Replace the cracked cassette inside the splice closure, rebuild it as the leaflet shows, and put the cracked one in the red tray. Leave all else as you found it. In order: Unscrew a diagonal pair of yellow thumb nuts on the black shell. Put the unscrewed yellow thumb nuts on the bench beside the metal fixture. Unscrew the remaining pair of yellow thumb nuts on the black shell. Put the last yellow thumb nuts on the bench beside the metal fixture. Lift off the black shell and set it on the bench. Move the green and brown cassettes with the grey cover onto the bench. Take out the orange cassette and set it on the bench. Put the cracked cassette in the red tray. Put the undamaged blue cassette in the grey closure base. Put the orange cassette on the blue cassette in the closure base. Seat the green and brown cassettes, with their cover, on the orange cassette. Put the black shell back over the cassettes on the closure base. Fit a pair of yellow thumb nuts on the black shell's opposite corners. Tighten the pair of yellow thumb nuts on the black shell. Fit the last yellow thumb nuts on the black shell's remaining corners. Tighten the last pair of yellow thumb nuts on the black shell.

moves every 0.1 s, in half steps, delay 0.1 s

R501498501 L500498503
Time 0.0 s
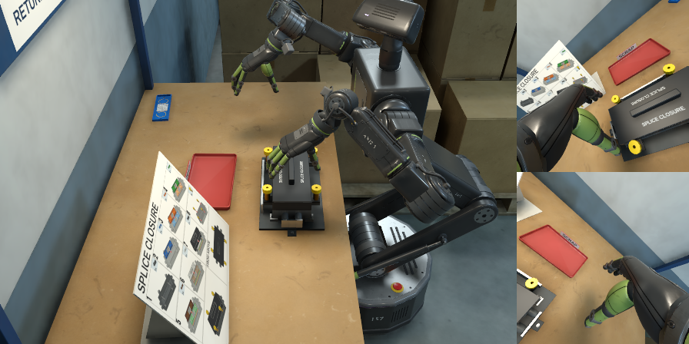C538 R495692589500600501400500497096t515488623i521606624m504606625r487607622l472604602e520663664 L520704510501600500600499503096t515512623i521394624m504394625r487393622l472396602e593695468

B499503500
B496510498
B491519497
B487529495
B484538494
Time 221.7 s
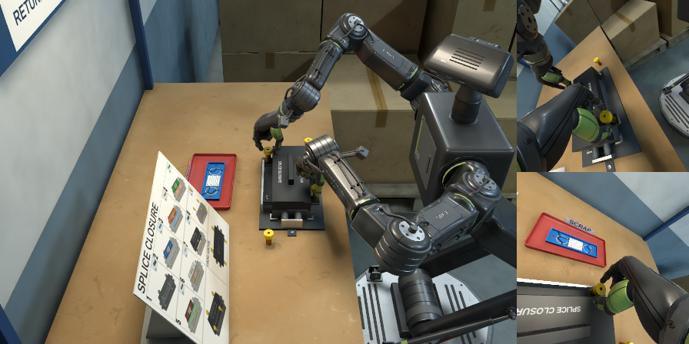C538 R503723556500600501404500528017t515524624i515569625m507543569r490540561l478541555e566659614 L535723512501600499524499403016t514475624i516432625m507456567r490459559l478459554e568681419

R500500503500416500500m499501504r500500502e521534571 L501498501500414500500m500500505r500500502e523452497
R500498503499416499500m499500502r500500502l501499503 L501498501500416500500r500500502
R501500501499416499500m500500502r500500502 L501496501501416501500m499500502r500500502l501501502
R501500501497416500500r500500502l500500502 L501496501501414501500m499500502r500500502l500500502
R501498501499416499500r500500502 L501498501500414500500r500500502l500500502e482444555
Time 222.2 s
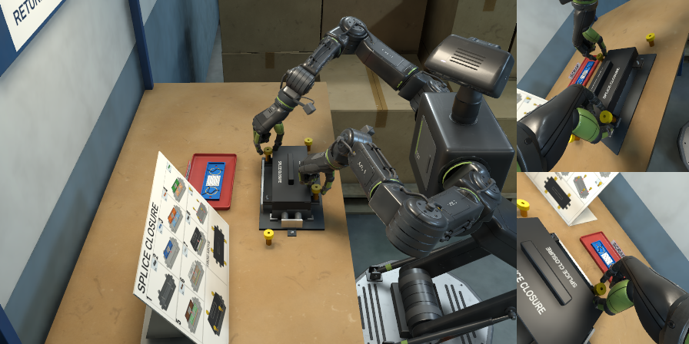C538 R504723556500600501409500458017t515524624i515569625m506543573r490540564l479539559e569668628 L535723512500600500582500442017t515475624i515431625m506456572r490459562l479461558e570671421

R501498501500416500500e480576517 L501498501500414500500m500500502r500500502
R501498501500414500500 L503498500500412500500r500500502
R500500503500412500500 L501498501500412500500
R501498499500404500500 L503500500500406497500r500501501e478454599
R503500497500394500500 L503500500500396497500e488448609
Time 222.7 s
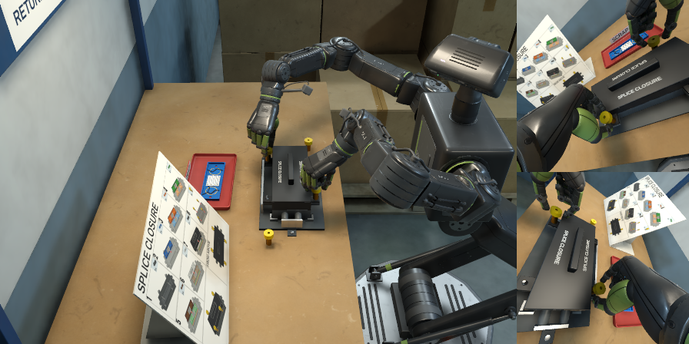C538 R503723557500600501477501403017t515524624i515569625m507543574r490540566l478539560e562687628 L535723512500600500595500530017t515475624i515431625m506456574r490459565l478461559e564654445

R501500499500390500500 L503498500500390500500
R503498500500392500500 L504498499500390500500
R504498499500422500500 L503498497499422499500e491494561
R504498496501466501500 L503498500499468499500
R504498499503492500500
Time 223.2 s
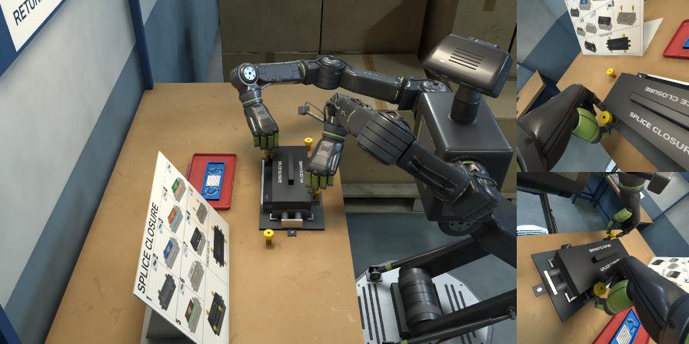C538 R503723556500600499551499414017t515524624i515569625m507543574r490540566l478539560e552690609 L535723511500600499548501588017t515475624i515431625m506456574r490460566l478461559e562649464

L504498501500500500500
L501498499
R500498500
hold
hold
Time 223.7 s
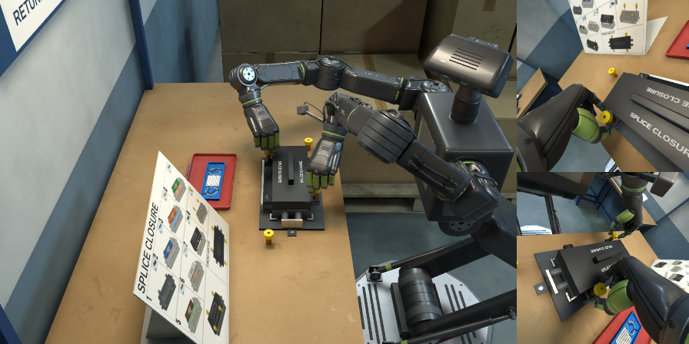C538 R503723556500600500551500414017t515524624i515569625m507543574r490540566l478539560e552690608 L535723511500600499548501588017t515475624i515431625m506456574r490460566l478461559e562649464

L503496497
hold
hold
R501498499501502501500t500502500i500498500 L501500501501502499500t501499500i500502500
R500498497501506501500t500510500i500495500 L501500501501504499500t500495500i500506500
R500496497500510500500i500495500 L501500501500510500500t501496499i501504499m500500499
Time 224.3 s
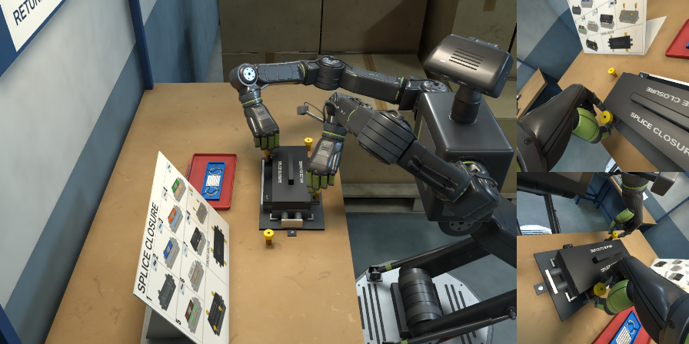C538 R503723556500600500549501413014t515527624i515567626m507543574r490540566l478539560e552690608 L535723511501600500549500587014t515474624i515433625m506456574r490460566l478461559e562649464

R503496497500522500500t500505500i500495500e510492524 L503498500500522500500t500497500i500504500m500500501
R503498497501556501500t501503499 L503498500500556500500t500499500
R503498500501590501500t501509497i501491497m500500498r500500498l501500498 L501498499500590500500t500495499i501508498m500500499r500500499l501500499
R503498500499604501500t503515496i502487496m500500497r500500497e549486590 L503498500501604501500t500489497i502513496m500500497r500500497l501500497e516520406
R501498499499604501500t503515496i502487496m500500497l501500497 L503498500501604501500t500487497i502513496
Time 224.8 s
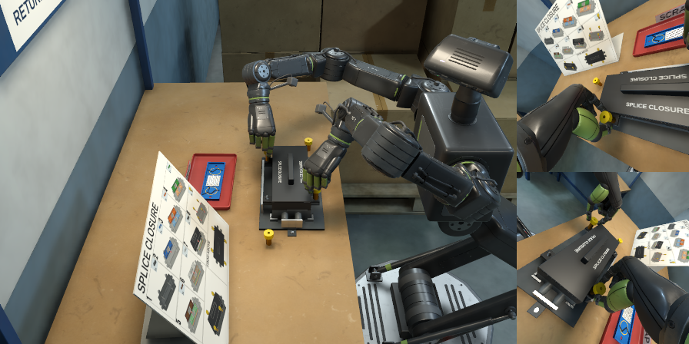C538 R503723556500600502492502400009t514530624i515564625m507543572r490540564l479539558e560687624 L535723512501600500590499543010t516471624i516436625m506456573r490460564l479461558e564652450

R503496497499598501500t503515496i502486496m500500497r500500497e546454550 L503498500501596501500i502513496m500500497r500500497l501500497
R503496497497590503500m500500497r500500497l501500497 L501498499500588500500m500500497r500500497l501500498
R501498499497586503500i502487496m500500497e528444511 L501498499500584500500m500500497l500500498
R501498499499584501500t505516495m500500497r500500497l500500498 L501498499501584501500m500500497r500500497l500500498
R501496499500584500500t505515496m500500497l500500498 L501498499501584501500m500500497l500500498e523550439
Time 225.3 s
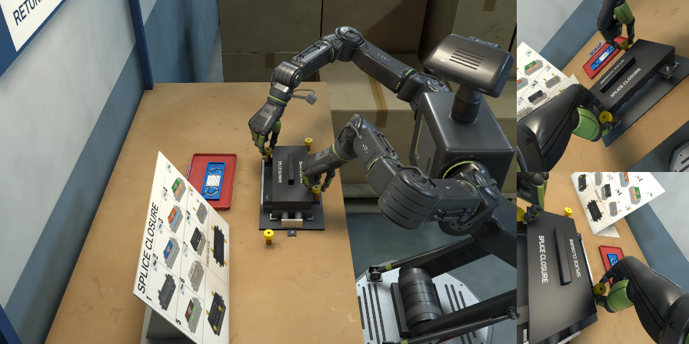C538 R503723556500600501424500435009t513530624i516563625m507543568r490540560l479539555e568677632 L535723512501600499595499468009t515471624i516437625m506456569r490460561l479461555e568662430

R501498499500584500500 L501498499500584500500m500500497r500499497l500499498
R501498499500586503500m500500497r500501498l500501498 L501498499500584500500
R501496499501586501500e487454439 L501498499501584501500m500500497l500499499
R501496499501586501500 L501498499501586501500
R501498499501588501500t505515496m500501499r500501499l500501499 L501498499500588500500m500499498r500499499l500499499
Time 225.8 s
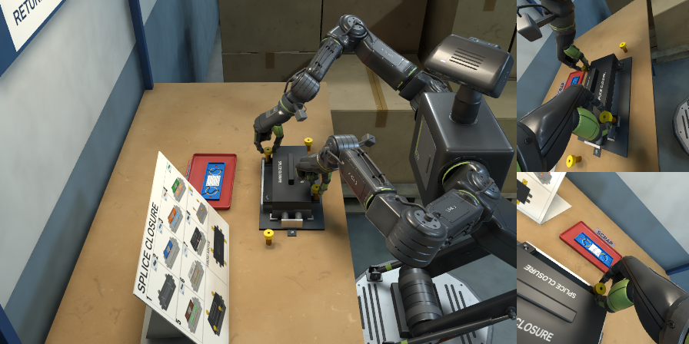C538 R503723556500600500401500516009t513530624i516564625m507543564r490541557l479540552e567662618 L535723512501600500537499407009t516471624i516437625m507456564r490459557l479459552e569678419

R500498500501592501500e475474411 L503498500500592500500
R500498500500600500500 L501498501500600500500
R500496500501606499500t505515496m500501499r499501499l500501499 L501498501500606500500r499499499l500499499
R500498500501608499500e472510400 L501498501500610500500
R501498501503610500500e479514398 L503498503501610501500
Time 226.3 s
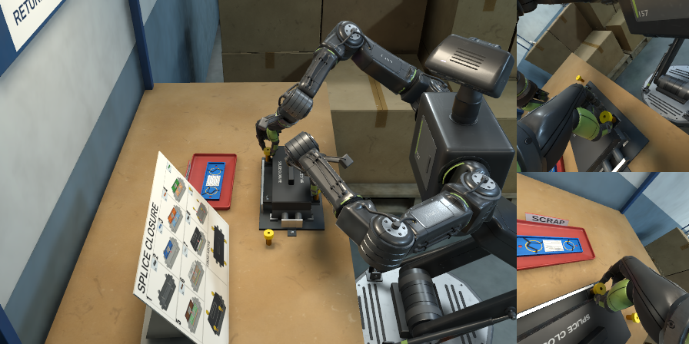C538 R503723556500600500455500589010t513530624i516563625m507545563r490542556l478542551e559660594 L535723512501600500446500416010t516471624i516437625m507455563r490458556l478458551e556687431

R501496501501610501500 L504500501500610500500
R503496500500586500500 L504498501500586500500e464502571
R501498501501542499500t506516495r500501500 L503498503499542501500
hold
R501496501500502500500
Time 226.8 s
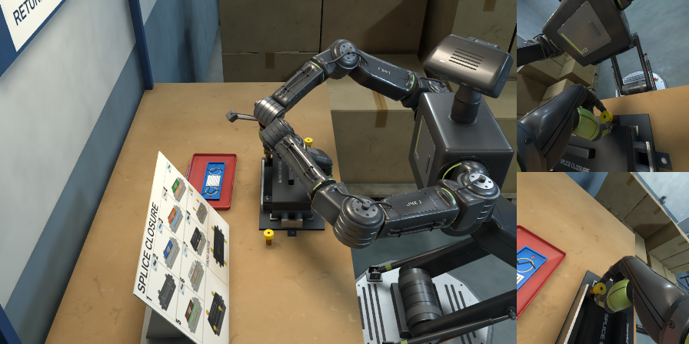C538 R503723556500600501512499599009t514530624i516564625m507545562r490543556l478542551e556665581 L535723512501600501408501460010t516471624i516437625m507455563r490458556l478458551e549688444

L501498501
R501496501500498500500t503507498i501493498 L501498501499498499500t500493498i501506498
R501496501500490500500t499500500i500499500 L501496501500492500500t501500500i500501500
R500496503500464500500t500498500i500502500 L501496501499464501500t500502500i500498500
R500496503500426500500t500496500i500504500e519466544 L501496501499424501500t500503500i500497500e532494439
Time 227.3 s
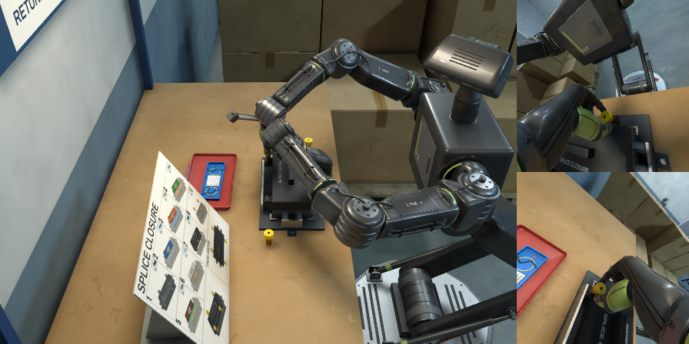C538 R503723556499600500501500600012t514528624i515565626m507545562r490543556l478542551e556663584 L535723512501600500414500450012t516472624i516435625m507455563r490458556l478458551e550688442

R501496501501400499500 L503498500500398500500
R504496501501390499500 L503498500500390500500e556486417
R503496500500390500500t500499500m500500501r500499501l500500501 L501498501501390501500
R501498501500394500500m500499505r500497503l500498504e526498596 L501496504501392501500t500501500i500499500m500501504r500500503l500502503e559468440
R501498501500400500500m500498507r500498506l500499503 L501498504503398500500m500501507r500501503l500501503e555452458
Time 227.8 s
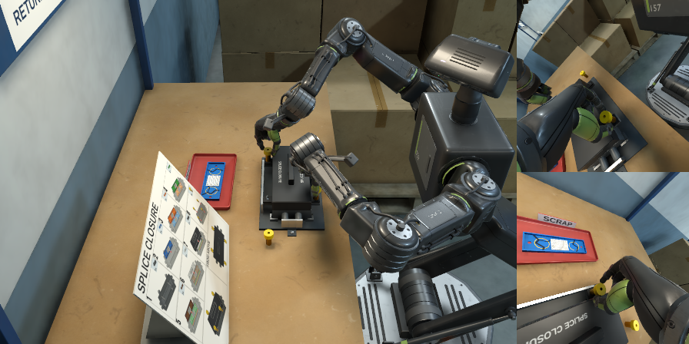C538 R503723556500600501417499555017t514525624i516568625m507545564r490541557l478541552e564657606 L535723512501600499495499400015t516475624i516433625m507456564r490458556l478458551e564683422

R501498501500406500500t501500500m499498508r500499504l500499504 L501498501501406501500t499501500i499498500m500501507r500502507l500501504
R501498501499414499500m499500506r500500503l501500503 L501498501500414500500m500500506r500501505l501503504
R500500503499416499500m500500504r500500502e519536569 L501496501500416500500m500500504l501502504
R500500503500418500500m500500502r500500502 L501498501500418500500r500500502l501501504
R501498501500418500500i499500500m500500502r500500502l500500502 L501498501501418501500m500500502r500500502e502446530
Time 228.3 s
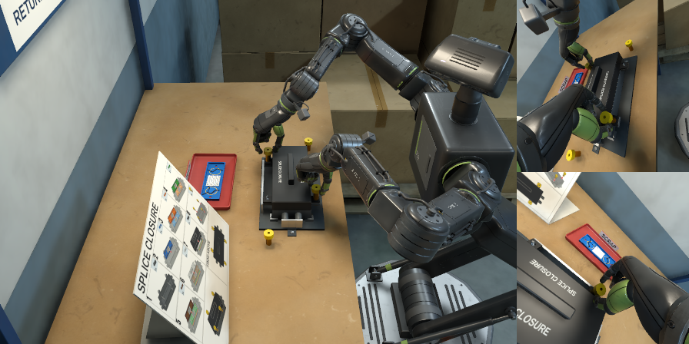C538 R503723556500600501403500475016t515525624i516569625m506543573r490540563l478540557e569665625 L535723512501600499570499428017t515475624i515431625m507457573r490460563l478461558e572670421

R501498501499418499500r500500502 L501496501501416501500r500500502
R501498501499416499500r500500502e488572530 L501496501501414499500r500500502
R501500501499414499500r500500502l500499501e476580513 L501498501501414499500
R500500503500414500500 L501500501499412499500
R501498501500410500500 L503498500499410499500e480448595
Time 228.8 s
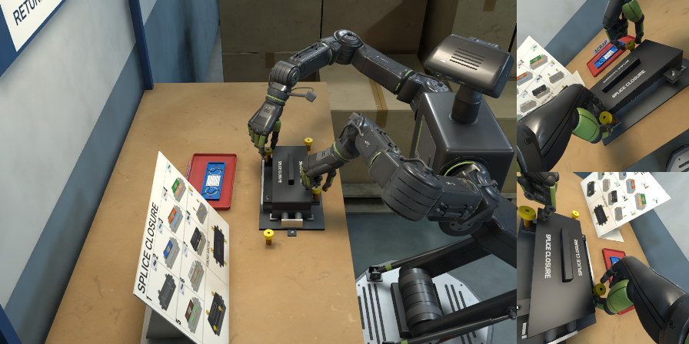C538 R503723556500600501449501414016t515525624i515569626m506543574r490540566l478540559e565682631 L535723512501600500600499500017t515475624i515431625m507457574r490460566l479461559e568656437

R503498500500400500500l501500501 L503498500499402499500
R503498497500394500500 L503498497499394499500e486460609
R501500499500390500500 L503500500500390497500e493468608
R503498497500396500500 L503498500501396499500
R503498497500434500500 L504498499499434499500
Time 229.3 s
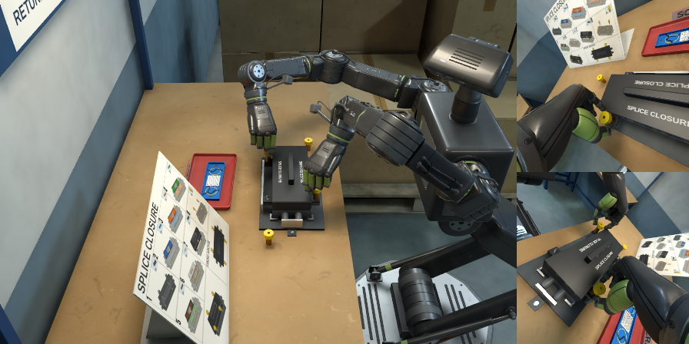C538 R503723556500600499542499409016t515525624i515569626m506543574r490540566l479540560e553689611 L535723512500600500557500582017t515475624i515431625m507457574r490460566l479461559e565646463

hold
hold
L504498501500500500500
R503498500
L500500500
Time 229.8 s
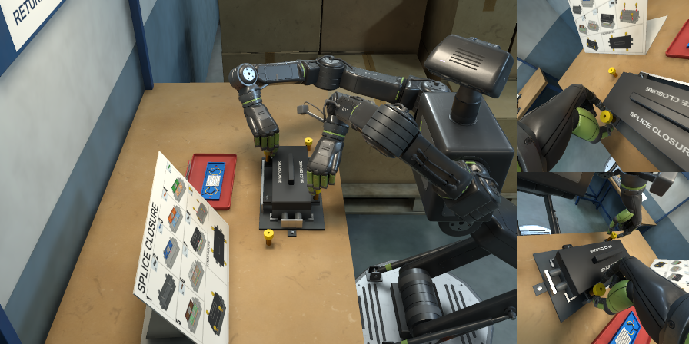C538 R503723556500600500551500414016t515525624i515569626m506543574r490540566l479540560e552689608 L535723512500600500548500588017t515475624i515431625m507457574r490460566l479461559e564646466

hold
hold
R501498499501500501500t500505500i500494500 L503498497500502500500t500490500i501510500
R501498499503504500500 L501498496500506500500t500497500i500503500
R501498499503510500500t500505500i500494500 L501498496500510500500t500497500i500503500
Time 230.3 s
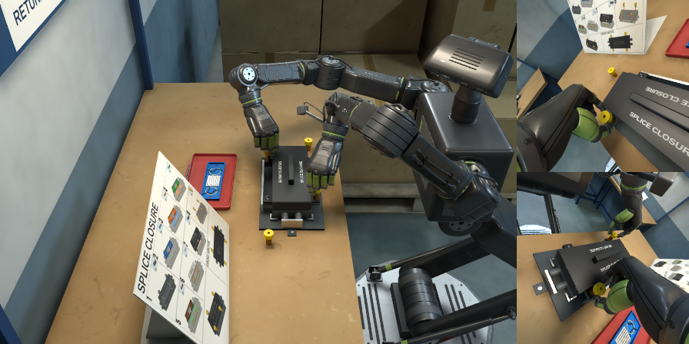C538 R503723556500600501550501413012t515528624i515565626m506543574r490540566l479540560e552689608 L535723511501600500550500587011t515472625i515435626m507457574r490460566l479461559e564647465

R503498500500522500500t500500499i500498500 L503498497500522500500t500497499i500503499
R503498500500556503500t501505498i501493498m500500499r500500499l500500499e526496565 L503498500500556500500t500491498i501509498m500500498r500500498l500500499
R500498500500590503500t502511497i502488496m500500497r500500497l500500497 L503498500501590501500t501486496i502513496m500500497r500500497l501500497e515504428
R501496501499606501500t502515496i502485495 L501498499501604501500t500486496i502514496m500500497
R503496500499606501500m500500497r500500497l501500497 L501498499499604501500m500500497r500500497l501499497
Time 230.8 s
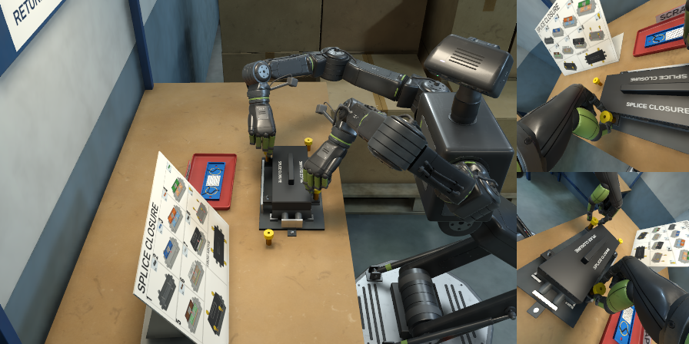C538 R503723556500600502492502400009t515529624i515564625m506543572r490540564l479540557e560687624 L535723511501600500590499543009t516471624i515436625m507457571r490460563l479461557e567648451

R501498499499598501500t502513497m500500497r500500497l501501498e544454549 L501498499499596501500m500500497r500500497l501499497e519540401
R501496499499590501500m500500497l501501498 L501498499501588501500m500500497
R501496499499586501500m500500497r500500497l500500498 L501498499503584500500m500500497r500500497l500500498
R501498499499584501500m500500497l500500498 L501498499500584500500e520554425
R501498499500584503500m500500497r500501497l500500498 L501498499500584500500m500500497r500499497l500500498
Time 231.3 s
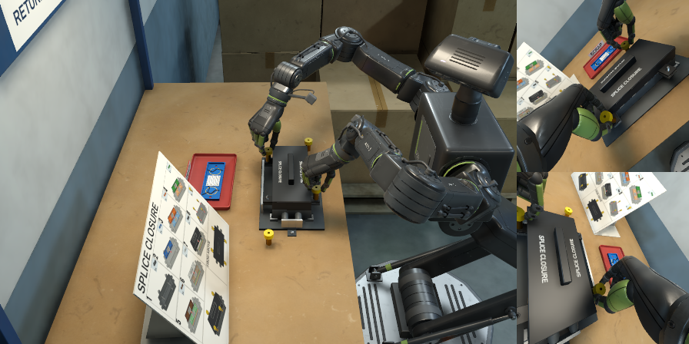C538 R503723556501600501419501441009t515529624i515563625m506544568r490540560l479540554e568674631 L535723512500600499592499461009t516470624i515436625m507456567r490460559l479460553e571661427

R501498499500584503500e501444465 L501498499501582499500
R501498499499582501500t502514496m500500497r500501498l500501498 L501498499501582499500m500500497r500499498l500499498
R501498499500582500500 L501498499501582499500e486570475
R500498500501586501500 L501498499501584499500
R500498500501588501500m500501499r500501499l500501499e479466421 L501498499501586499500m499499499r500499499l500499499
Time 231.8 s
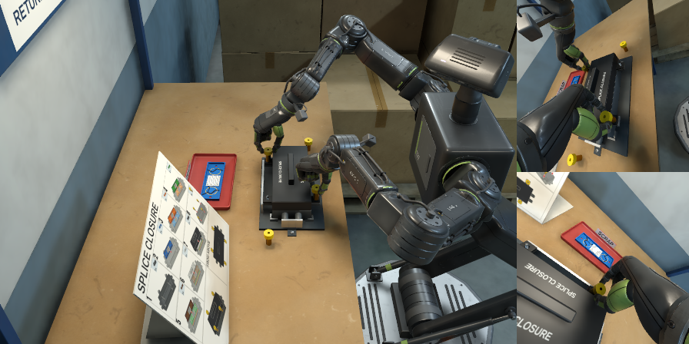C538 R503723556500600501400500506009t514529624i515563625m507544564r490541557l478541552e567664622 L535723512501600499545499411009t516470624i515436625m507456564r490459557l478459551e571674419

R500496500501592501500 L501498501500590500500
R500498500500600500500 L501498501500598500500
R501498499500604500500t503514496r499501499e474496401 L501498501500604497500m500499500r499498499
R503498500500608500500 L503498500499608499500
R503498500501610501500e476516401 L503498500500610500500
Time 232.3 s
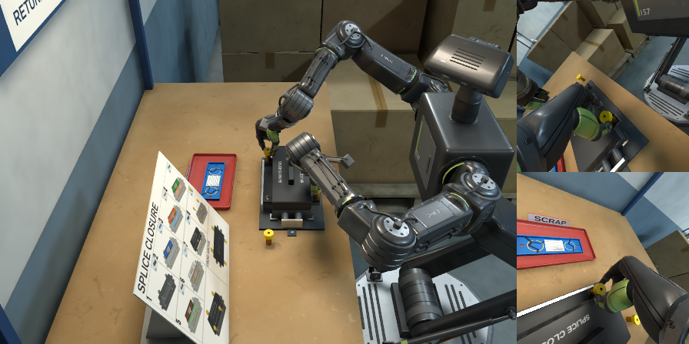C538 R503723556500600500453500588010t513529624i515563625m507545563r490542556l478542551e560659595 L535723512500600499448499415010t515470624i515436625m506455563r490457556l478458550e557687430

R503498500500610500500 L503498500500610500500
R503498500500590500500 L504498501500590500500e463504573
R503498500501548499500t505514496r500501500 L503498503499546499500
hold
hold
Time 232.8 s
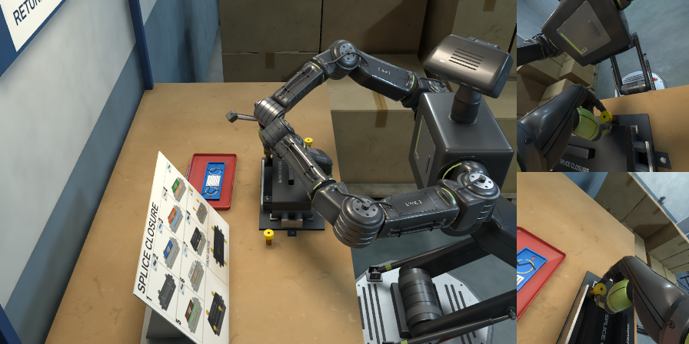C538 R503723556499600502513498599010t514529624i515563625m507545563r490543556l478542551e556665581 L535723512501600500408501460010t515470624i515436625m506455563r489457555l478458550e549688444

hold
R503496500499494499500t502508498i501493498 L503496500499494501500t501493498i501508498
R501496501499482499500t500501500i500499500 L503496500500482503500t500499500i500501500
R501496501499446499500t500498500i500502500e514472531 L503496500501446501500t500502500i500498500
R500496500500408497500t500496500i500504500 L501496501500410500500t501504500i500496500e540492427
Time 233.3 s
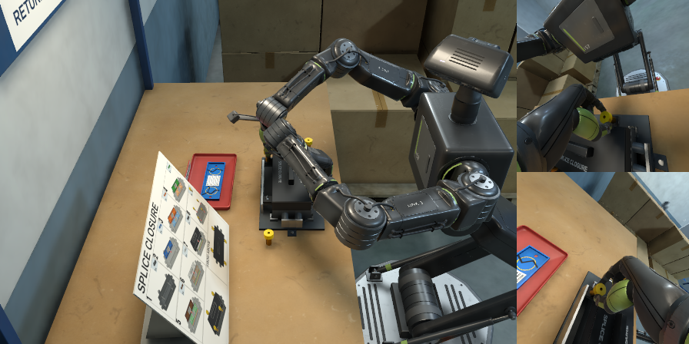C538 R503723557499600501494499600012t514528624i515564626m507545563r490543556l478542551e557662584 L535723512500600500417500444012t514472624i515435625m506455563r489457555l478458550e551688440

R503496500500392497500 L501498501500392500500t501503500
R506498500499390499500 L501498501501390501500e559484420
R504498501500392500500i500502500m500499504r500498503l501498502 L501498501501390501500
R501498501500396500500m500500506r500499503l500499503e526504593 L500496503503394500500m500501503r500501502l500501501e559460448
R501498501499404499500m500500506r500498506l501498506 L500498503503402500500i500499500m500502506r501504504l500501503
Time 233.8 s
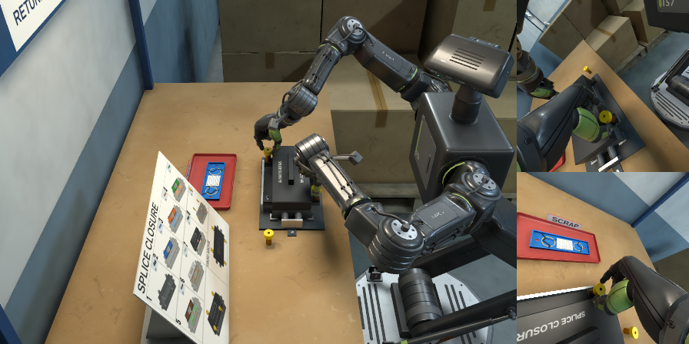C538 R503723556500600501412499547017t514525624i515569625m507544566r490542558l478541553e565657608 L535723512500600499504499400016t515475624i515432625m506455564r490457556l478459551e566681421

R501498501499410499500t501500500m500500503r500500504l500499504 L501496501501410501500m500502508r500501505l501502506e539450483
R501500501500416500500m500500502 L503496503501414501500m500502504r500501503
R501500501500418500500m500500502r500500502l500500502 L501498501501416501500m500501503r500499505l500500502
R501500501499418499500r500500502e512540554 L501498501500418500500m500500502l500500502
R501498501499418499500m500500502r500500502 L501498501501418499500
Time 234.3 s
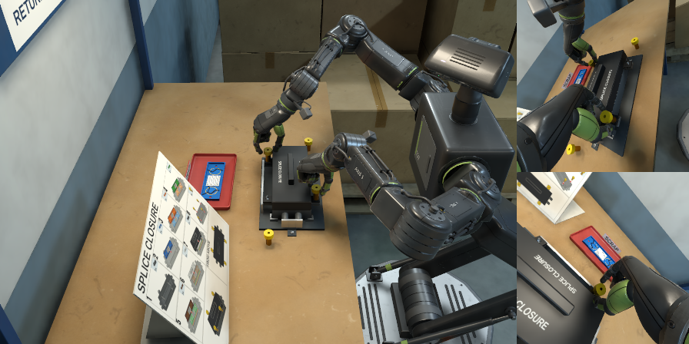C538 R503723556500600501405500468017t515525624i515569625m507544571r490541563l478540558e569667627 L535723512500600499575499434016t515475624i515431625m506458571r490459563l478460556e572668421

R500496500499416499500m500500502r500500502l501500501 L501498501501416499500m500499502r500500502e488444552
R500500500500416497500m499500502e479578519 L501498501500414500500l500500502
R500500503500414500500m499500502r500499501l500500501 L501498501500412500500m500499502r500501501
R501500504500412500500r500499501l500499501 L501498501500412500500r500501501l501500501
R503496500500406500500m500500501 L503498500500406500500l501500501e480452598
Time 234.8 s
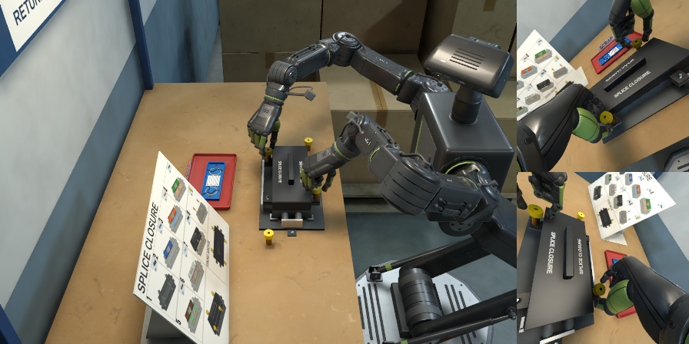C538 R503723556500600501456501410017t515525624i515569625m506544573r490540566l478539559e564683630 L535723512500600500600500508016t515475624i515431625m506457574r490459565l478460559e567654439

R503498497501396499500 L504498499500396500500
R501498499501390499500 L503498500500390497500e490462610
R501500499500390500500 L503498500500390497500
R504498499499412499500 L503498500499414499500
R506498497501458499500 L504500499499458499500
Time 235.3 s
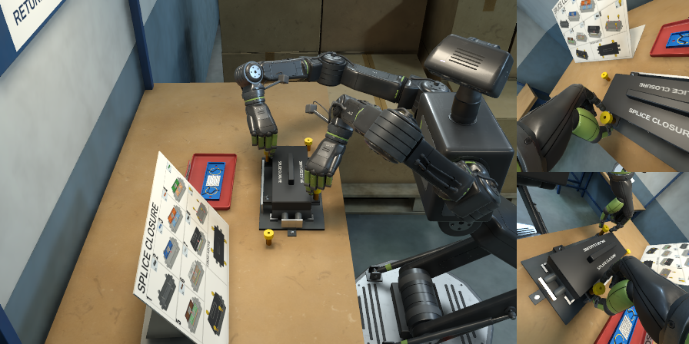C538 R503723556500600500547500412017t515525624i515569625m506543574r490540566l479539560e552690609 L535723511500600500552501585016t515475624i515431625m506457574r490460566l479461560e564647464

hold
hold
R501498501501500501500
R500498500
hold
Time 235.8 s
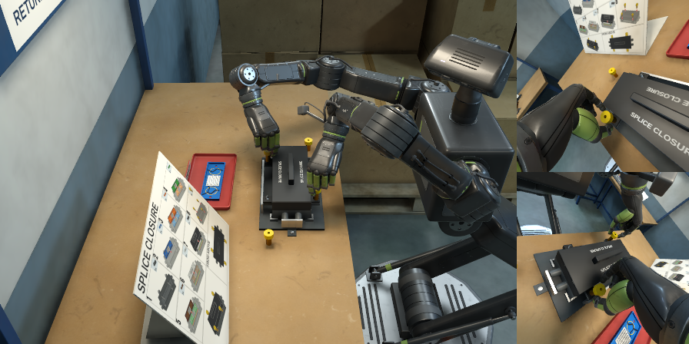C538 R503723556500600501551501414017t515525624i515569625m506543574r490540566l479539560e552689608 L535723511500600499548501588016t515475624i515431625m506457574r490460566l479461560e564647465

R501498499t500510500i500490500 Lt500491500i500505500
R501498499500502500500t500503500i500496499 L500498500501504499500
R500500500500508500500t500502500i500496500 L500498500501508499500t500499500i500505500
R501500499500514500500t500503499i500495499 L501498499500514500500t500499499i500502499
R501498499500538500500t501509498i501490498m500500498r500500498l500501498e516496541 L501498499500538500500t501493498i501507498m500500499r500500499l500500499e508496474
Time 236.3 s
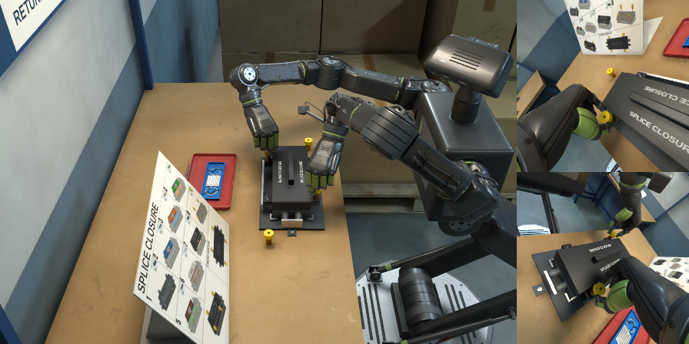C538 R503723556500600501547501412012t515527624i515566626m506544574r490540566l479539560e552689608 L535723511501600500552500585012t515472625i515434626m506457574r490460566l479461560e564647465

R500498500500576500500t501514496i502485495m500500497r500500497l501500497 L501498499501574501500t501486497i502512497m500500497r500500497l500500497
R501498501500600500500t502515496m500500497l501501497 L503498500501598501500t501484495i502514496
R503498500500606500500i502486495m500500497r500500497l501501497e550476583 L503498497500606500500m500500497r500500497l501500497e516524401
R501498499500602503500m500500497r500500497e549454562 L501498499500602500500m500500497r500500497l501499498
R501498499500596503500i502486496m500500497l500500498 L501498499501596501500t499485496m500500497l501499498
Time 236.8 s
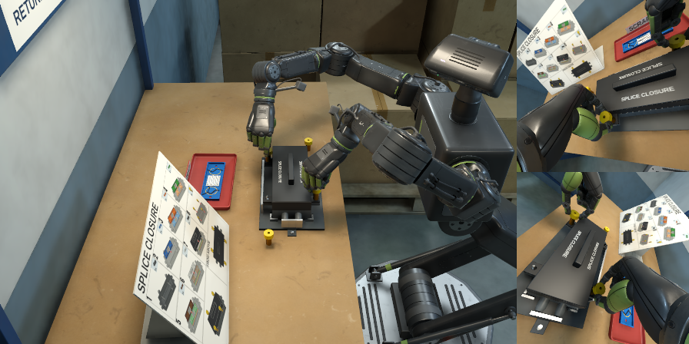C538 R503723556501600502464502407010t514529624i515563625m506544570r490540562l479540555e563684629 L535723512502600499599499516009t517470624i515436625m507456570r490460562l479460556e568651443

R501498499499590501500m500500497r500500497l500500498e534444519 L501498499501590501500m500500497r500500497l500500498
R501498499499586501500 L500498497501586501500
R501498499499586501500t504514496m500500497r500501497l500501498 L500498497501584501500m500500497r500499497l500500498e521554430
R501498499499584501500 L501498499501584501500
R501498499499584501500i502487496m500500497r500501498l500501498 L500498500500582500500t498486496m500500497l500499498
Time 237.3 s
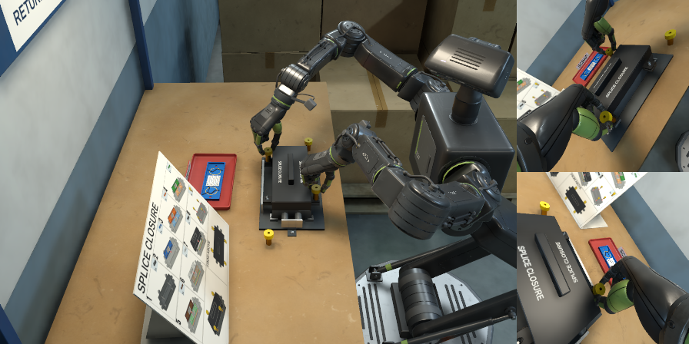C538 R503723556500600501407501462010t514528624i515563625m506544565r490541558l478541552e569669628 L535723512501600499579499438009t516470624i515436625m507456565r490459558l479460553e572666423

R501498499500582500500 L500498500501580499500m500499498r499499498
R501498499501584501500e484460434 L500498500503582500500e479574482
R500498497501588501500t504515496m500501499r500501499 L500498500503586500500
R500498497500590500500 L500498500501590499500m500499499r500498499l500499499
R501498499500598500500e475480405 L501500501499598499500
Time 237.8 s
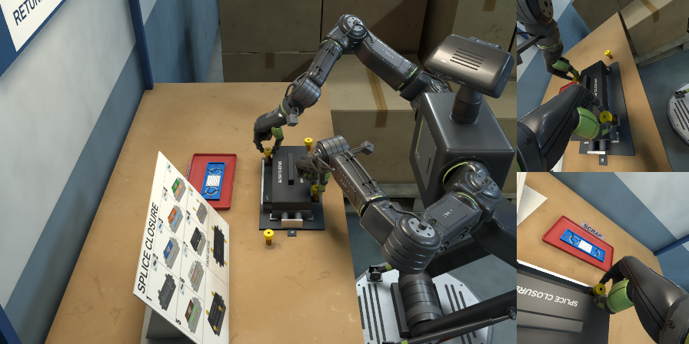C538 R503723556500600500408500540011t513528624i515563625m506545563r490542556l478541551e564660612 L535723512500600499512499401010t516470624i515436625m507455563r490458556l478459551e566682420

R501498499501606499500 L501498501500606500500
R501498499501610499500 L501498501501610499500
R501500499500612500500t506515496i502488496r499501500e475514400 L500498503500610497500e440516581
R501498499500612500500 L501498504499610499500
R501498499500600500500e478534420 L503498503499602499500e456504585
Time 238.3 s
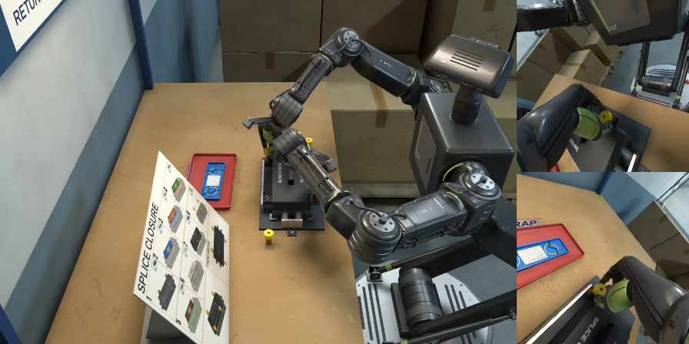C538 R503723556500600501486499599010t513529624i515563625m506545563r490543556l478541551e557662586 L535723511500600500422500437010t516470624i515436625m507455563r490457556l478458551e552688438

R503498500501560499500 L503498503500562497500
L504498504499522499500
Lt497486496i502514496
R503498500499500499500
Rt504510498i501490498 L503498503499498499500t498490497i502509497
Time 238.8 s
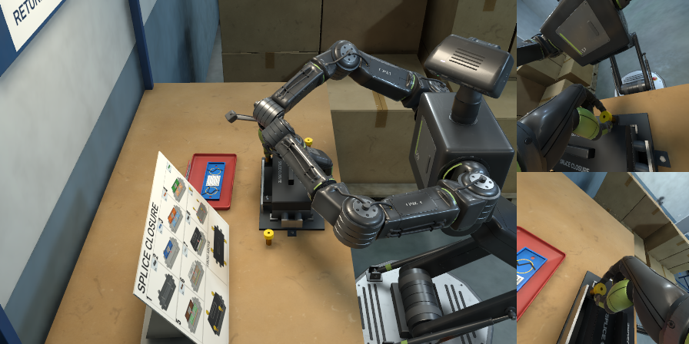C538 R503723556500600502513498599010t514530624i515564625m506545563r490543556l478541551e556665580 L535723511500600500408500461010t516470624i515436625m507455563r490457556l478458551e549688444

R503496500499494499500t501503499i500497499 L503496503500494500500t500497499i501503499
R503496500499478499500t500499500i500501500 L503496503500480500500t501501500i500499500
R501496501499442499500t500497500i500503500 L503496503500442500500t501503500i500497500e522496455
R501496501499408499500t500497500 L503496503500408500500t500503500i499497500
R503498500499394499500e525468580 L504498501500394500500i500498500e552488419
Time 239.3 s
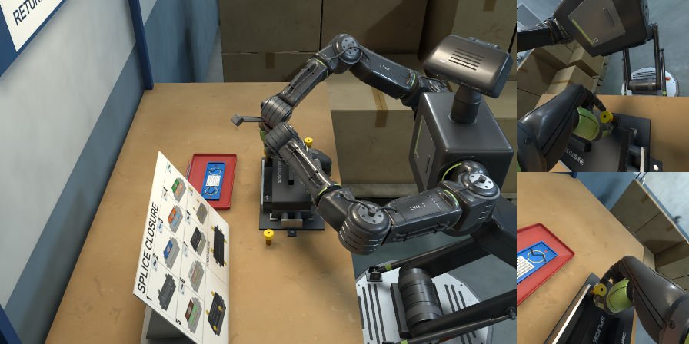C538 R503723556500600501472499596015t514526624i515567626m506545563r490543556l478541551e558660589 L535723512500600500431500428015t516473624i515433625m507455563r490457556l478458551e554688435

R504498501499392499500 L503498503500392500500t500502500m500501502r500501502l500501501
R503498500500392500500i500501500m500499504r500499502l500500502 L501498501501392499500t499501500m500502506r500502504l500502504
R501498501500396500500m500499506r500498506l500499503e526506593 L501498501501396499500m500502507r500503505l501503504e556464449
R501498501499406499500t501499501i500501500m500499504l501497504 L501498501500402500500m500501507r500501506l501501505e552444467
R503498503499412499500m500500502r500499504l501498503 L503496503501410501500m499500506
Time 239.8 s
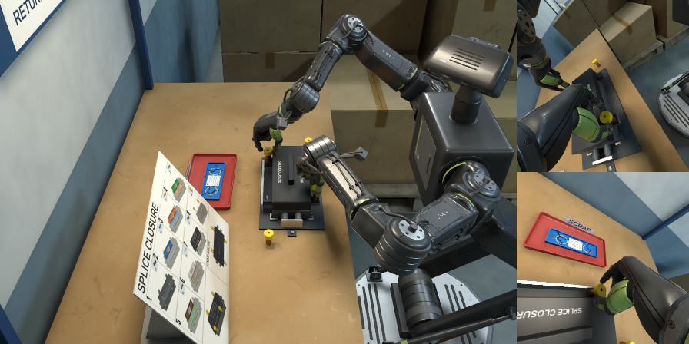C538 R503723556501600501405500531016t514525624i515569626m506544568r490541561l478540554e566659613 L535723512501600499521499402016t515475624i515432625m507457570r490460561l478461555e568679420

R501500501499416499500t501499500m500500502r500500502l501499503 L503496503501416501500m499499503r500499503l500500503
R501498501499416499500r500500502e516536563 L501498501501416499500m500500502r500500502
R500500503499418499500m500500502r500500502l500500502 L500498500501416499500m500500501r500500502l500500502
R500498503497418500500m500500502r500500502l500500502 L501498501500416500500e495444540
R501500501497416500500m500500502r500500502 L501498501500414500500r500501501l501500501
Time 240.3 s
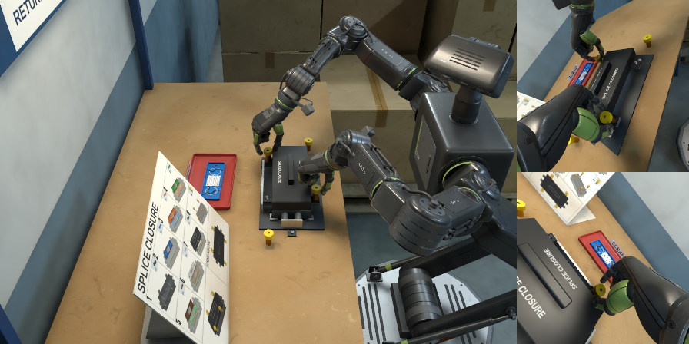C538 R503723556501600501411501454017t515524624i515569626m507543570r490540564l478539558e569669629 L535723512501600500584499446016t515475624i515431625m506457574r490459565l478461559e571666423

R501498501500414500500m500500502l500500502e482576521 L501498501500414500500r500501501
R501498501500412500500m500500502 L501498501500412500500
R501500501499410499500m500500502 L501498501499408499500e477444595
R501498499499404499500m500500502l501500500 L503498500500404497500
R503498500500398500500 L503498500500398497500e483460603
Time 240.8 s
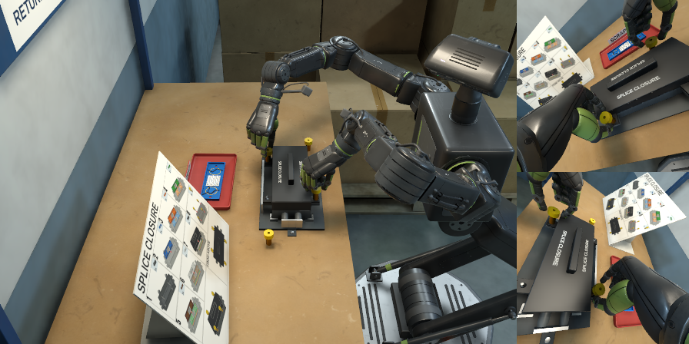C538 R503723556501600501466501406017t515524624i515569626m507543573r490540566l478539560e564684630 L535723512500600501598500519016t515475624i515431625m506457574r490460566l479461559e567654440

R501500499500394500500 L501500499499394499500e491462606
R503498497500392500500 L504498499499394499500
R503498497500422500500 L504496499499424499500
R503498497 L504498499499466499500
R503496500503494500500
